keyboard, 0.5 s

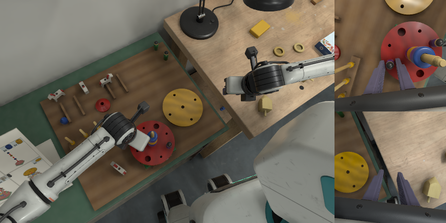R 276 730 350, 0 95 31, 100 -1 2, 36. L -60 797 194, 8 98 15, 87 0 -50, 28. Base. Camera 871, 6 94 35, 100 -7 0

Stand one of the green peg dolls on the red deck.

R> a101 f22 w93 i7 q8 j1 L> a20 r48 w4
